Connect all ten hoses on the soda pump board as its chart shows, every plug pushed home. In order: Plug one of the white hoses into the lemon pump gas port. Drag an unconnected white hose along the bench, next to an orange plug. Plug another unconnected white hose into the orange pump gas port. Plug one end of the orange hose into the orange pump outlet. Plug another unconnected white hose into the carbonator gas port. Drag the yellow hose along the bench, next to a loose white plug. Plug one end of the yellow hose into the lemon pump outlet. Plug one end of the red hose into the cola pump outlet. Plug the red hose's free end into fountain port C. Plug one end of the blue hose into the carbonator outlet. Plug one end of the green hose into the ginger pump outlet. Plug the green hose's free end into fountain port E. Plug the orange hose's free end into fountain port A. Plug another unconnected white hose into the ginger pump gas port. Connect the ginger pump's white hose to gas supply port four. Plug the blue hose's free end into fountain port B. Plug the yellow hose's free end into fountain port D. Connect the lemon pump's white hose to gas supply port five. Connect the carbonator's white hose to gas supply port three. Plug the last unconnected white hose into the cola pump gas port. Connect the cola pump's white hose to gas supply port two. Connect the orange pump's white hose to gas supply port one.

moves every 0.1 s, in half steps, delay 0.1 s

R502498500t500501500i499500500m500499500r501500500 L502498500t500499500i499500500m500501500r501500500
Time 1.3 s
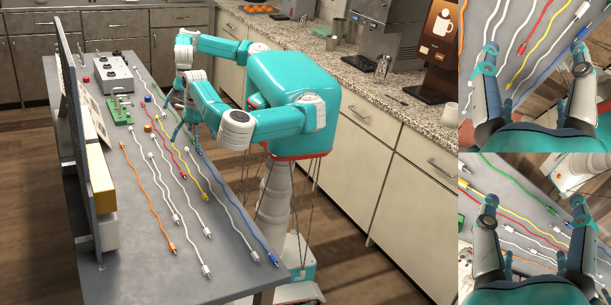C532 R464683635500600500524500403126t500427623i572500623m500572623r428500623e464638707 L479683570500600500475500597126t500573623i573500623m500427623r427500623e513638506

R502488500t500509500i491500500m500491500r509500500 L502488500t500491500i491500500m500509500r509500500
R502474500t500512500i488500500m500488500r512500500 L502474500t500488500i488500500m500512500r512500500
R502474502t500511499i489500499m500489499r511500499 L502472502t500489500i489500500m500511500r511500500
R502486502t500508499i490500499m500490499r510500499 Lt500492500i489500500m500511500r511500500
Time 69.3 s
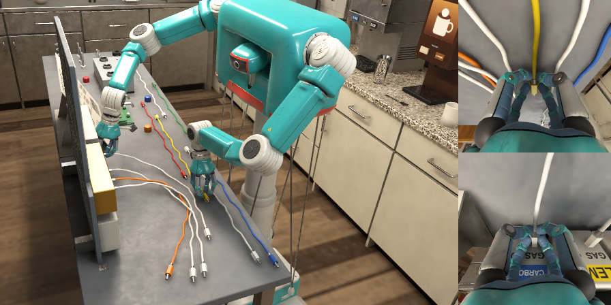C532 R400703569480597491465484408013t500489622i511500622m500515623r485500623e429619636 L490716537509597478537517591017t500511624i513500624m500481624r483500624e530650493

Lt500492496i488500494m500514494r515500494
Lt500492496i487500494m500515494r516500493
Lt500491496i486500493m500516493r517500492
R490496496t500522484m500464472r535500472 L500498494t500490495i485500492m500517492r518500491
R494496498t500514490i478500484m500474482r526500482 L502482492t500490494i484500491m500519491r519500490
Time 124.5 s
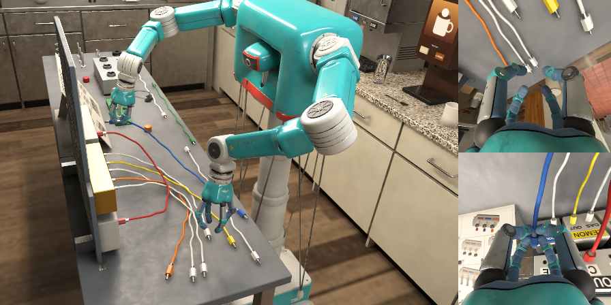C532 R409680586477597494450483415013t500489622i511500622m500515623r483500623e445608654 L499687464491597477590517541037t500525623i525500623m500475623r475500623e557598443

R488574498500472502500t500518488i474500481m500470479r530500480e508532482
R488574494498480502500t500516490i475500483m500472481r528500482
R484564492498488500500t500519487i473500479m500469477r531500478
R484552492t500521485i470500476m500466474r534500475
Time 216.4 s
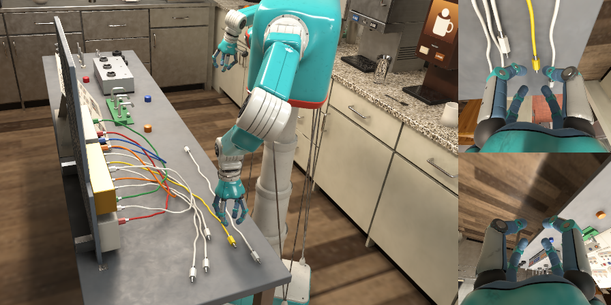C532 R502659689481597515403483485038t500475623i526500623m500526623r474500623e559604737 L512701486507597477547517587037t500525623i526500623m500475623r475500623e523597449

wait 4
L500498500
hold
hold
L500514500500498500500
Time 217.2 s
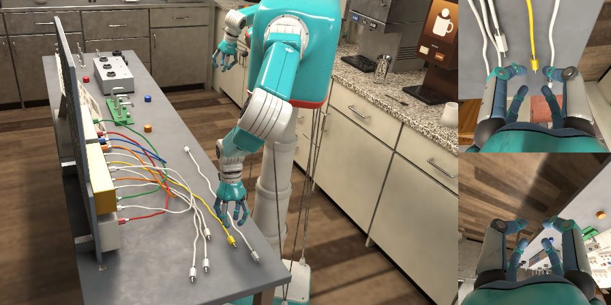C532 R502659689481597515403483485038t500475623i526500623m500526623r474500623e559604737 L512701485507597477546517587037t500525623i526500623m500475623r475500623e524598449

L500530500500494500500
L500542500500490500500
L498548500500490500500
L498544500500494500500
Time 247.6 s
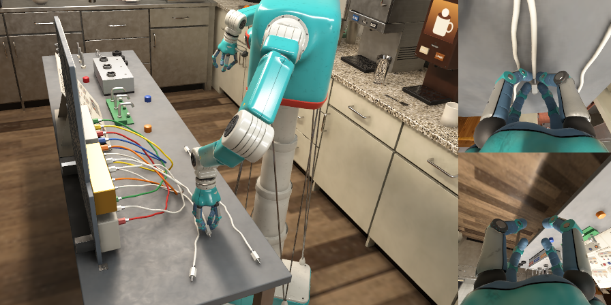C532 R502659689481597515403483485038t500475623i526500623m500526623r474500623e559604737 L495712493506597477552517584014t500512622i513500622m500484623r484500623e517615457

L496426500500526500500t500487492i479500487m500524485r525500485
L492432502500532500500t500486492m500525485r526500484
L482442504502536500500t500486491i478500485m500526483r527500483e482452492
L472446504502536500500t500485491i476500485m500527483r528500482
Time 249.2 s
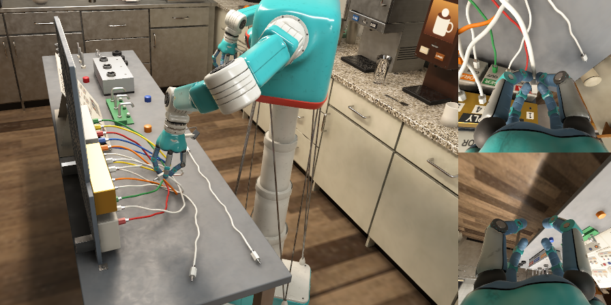C532 R502659689481597515403483485038t500475623i526500623m500526623r474500623e559604737 L463669499483597483598517499014t500511622i512500622m500484623r484500623e506584453

L444470509500536500500
L442478509500536500500
L440494505500532500500
L442510501500526500500
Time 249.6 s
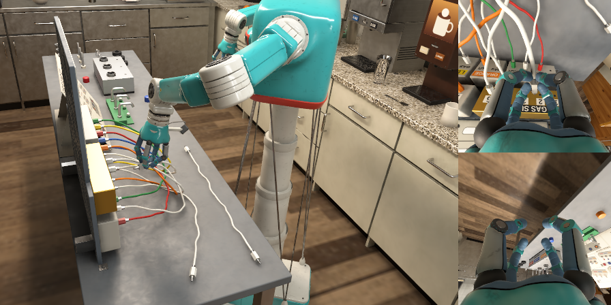C532 R502659689481597515403483485038t500475623i526500623m500526623r474500623e559604737 L450664501479597488595517473014t500511622i512500622m500484623r484500623e503582455

L456528495500516500500
L472540490500508500500
L484536490
L488526494
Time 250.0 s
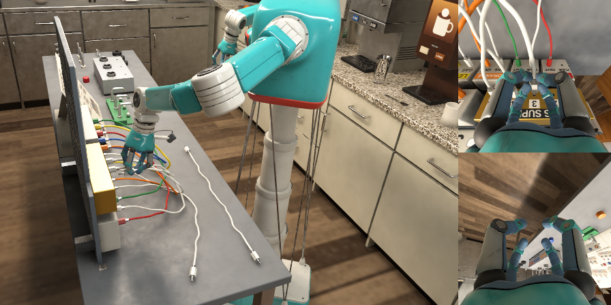C532 R502659689481597515403483485038t500475623i526500623m500526623r474500623e559604737 L441671500478597491591517463014t500511622i512500622m500484623r484500623e499588457

L494514496
hold
L502498500
hold
hold
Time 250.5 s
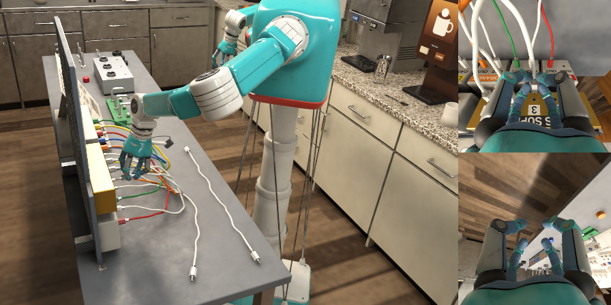C532 R502659689481597515403483485038t500475623i526500623m500526623r474500623e559604737 L440674499478597490591517463014t500511622i512500622m500484623r484500623e498591458

hold
L490494496500502502500
L480494490498502504500
L482494490498502504500
L488496492e496496502
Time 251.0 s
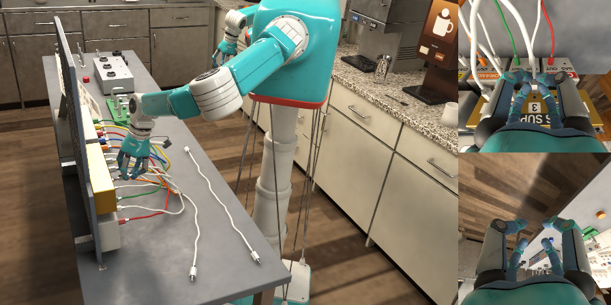C532 R502659689481597515403483485038t500475623i526500623m500526623r474500623e559604737 L438674498476597490591518462014t500511622i512500622m500484623r484500623e497591458

L490496494e492494504
L492498496
L492498496
L492498496
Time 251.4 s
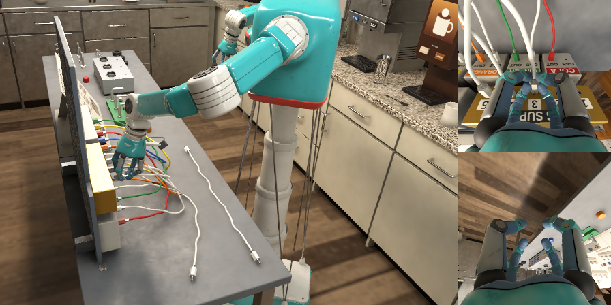C532 R502659689481597515403483485038t500475623i526500623m500526623r474500623e559604737 L435674497476596490590519461014t500511622i512500622m500484623r484500623e496590459

L492496494
L490496494t500482488i473500480m500532478r532500477
Lt500480486i470500477m500534474r535500474
Lt500478483i467500473m500537470r537500469
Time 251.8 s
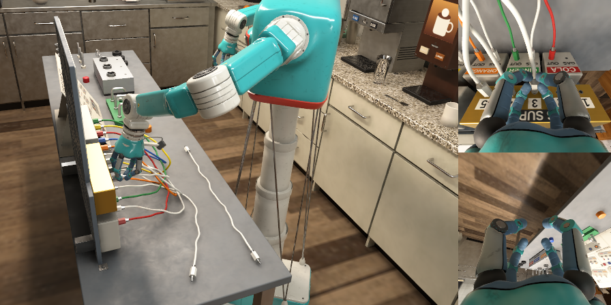C532 R503659689481597515403483485038t500475623i526500623m500526623r474500623e559604737 L434674497476597490590518461014t500511622i512500622m500484623r485500623e496590459

hold
Lt500478484
L492498494
L488496492
L486496492
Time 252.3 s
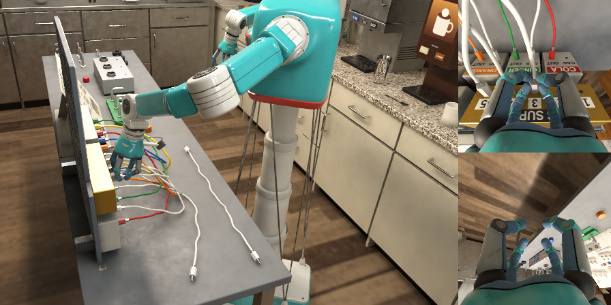C532 R503659689481597515403483485038t500475623i526500623m500526623r474500623e559604737 L434674497476597490590519461013t500511621i511500621m500484623r485500623e496590459

L484496490
L480496488
L478494488
L478494490
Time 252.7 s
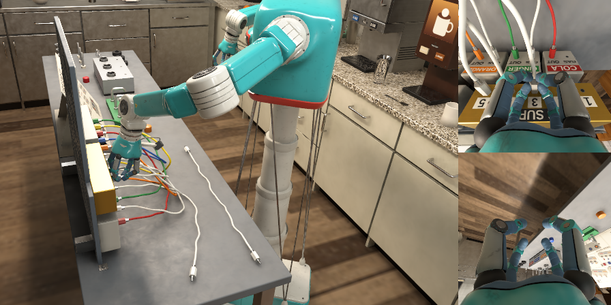C532 R503659689481597515403483485038t500475623i526500623m500526623r474500623e559604737 L432674496477597490590518461013t500511621i512500621m500484623r485500623e495591460

hold
L486496492
hold
hold
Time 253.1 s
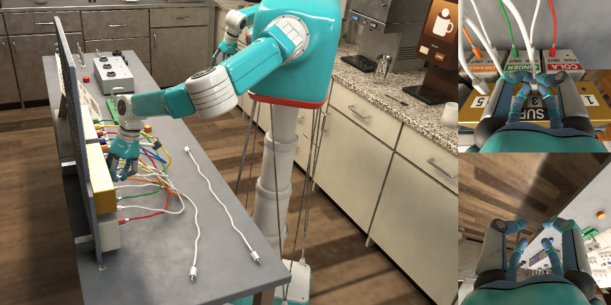C532 R503659689481597515403483485038t500475623i526500623m500526623r474500623e559604737 L431674496477597490591518462013t500511621i512500621m500484623r485500623e495591460

hold
L494496494t500481486i471500477m500533474r534500474
L498496498t500493495i486500490m500519488r519500488
L500496498t500509501i506500500m500499498r498500498
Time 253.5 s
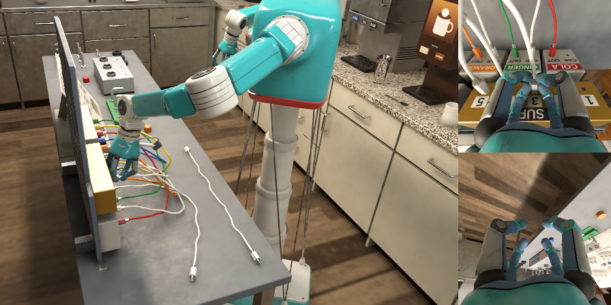C532 R503659689481597515403483485038t500475623i526500623m500526623r474500623e559604737 L431674496476597490590518462013t500511621i512500621m500484623r485500623e495591460

Lt500514502i513500502m500491500r490500500
Lt500515502i514500502m500490500r489500500
L502492498t500509502m500490501r490500501
L506480502t500502501i504500501m500496501r491500501
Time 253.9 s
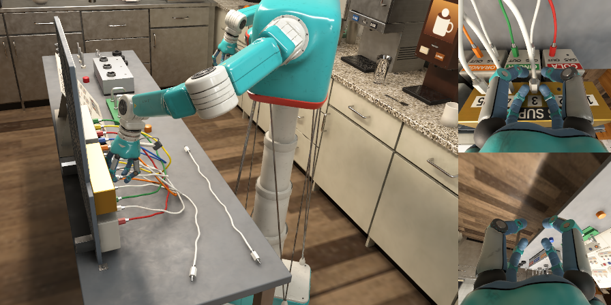C532 R503659689481597515403483485038t500475623i526500623m500526623r474500623e559604737 L432673496476596490590519462035t500525623i523500623m500477623r478500622e495591459

L516464506t500499500m500499500
L536452510500496500500m500501500r497500500
L554450507500488500500r502500500
L570472497500478500500r503500500
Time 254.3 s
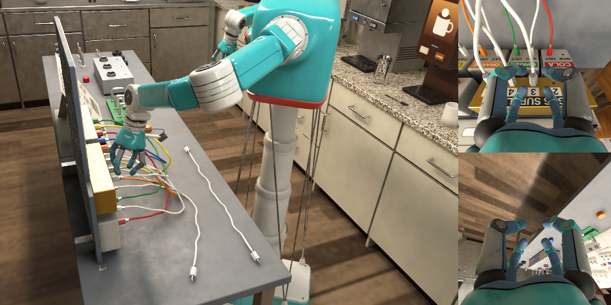C532 R502659689481597515403483485038t500475623i526500623m500526623r474500623e559604737 L437666497475596489591519464038t500525623i526500624m500474623r471500623e498586457

L578498483500468500500r503500500
L580516477502464498500
L578520477502464498500
L576524479500464500500
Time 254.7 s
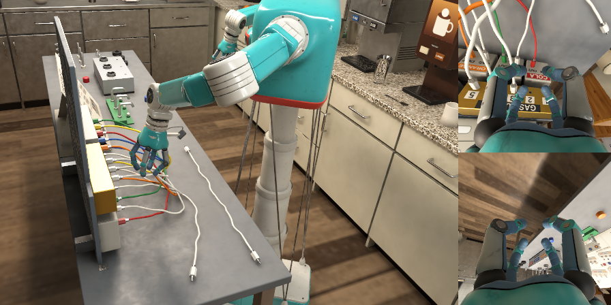C532 R502659689481597515403483485038t500475623i526500623m500526623r474500623e559604737 L453666493479597485597519486037t500525623i526500624m500475623r474500623e505580454

L576528479500462500500
L576530477500462500500
L574530477500464500500
L574530477500464500500
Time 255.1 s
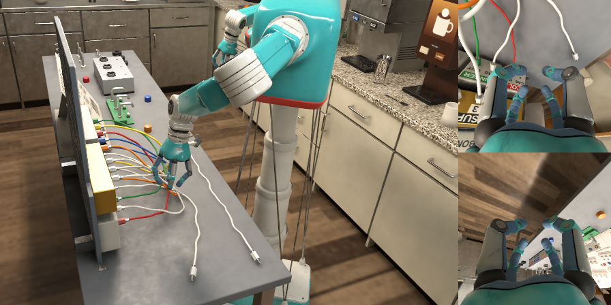C532 R502659689481597515403483485038t500475623i526500623m500526623r474500623e559604737 L470673488484597479597519514037t500525623i526500624m500475623r475500623e511578451

L572532479500462500500
L572532479500462500500
L572532477502464500500
L574532477502464500500
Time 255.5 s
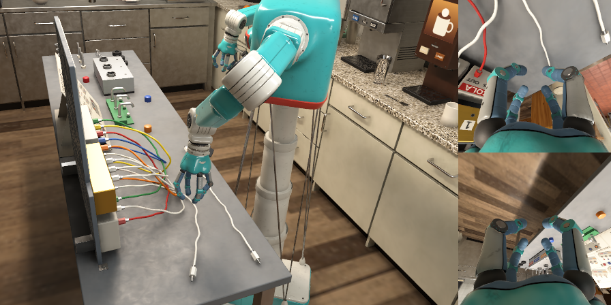C532 R502659689481597515403483485038t500475623i526500623m500526623r474500623e559604737 L485680484491597476590519540037t500525623i526500624m500475623r475500623e515579450

L574532479500464500500
L574534479500462500500
L572532477500464500500
L572532477500464500500
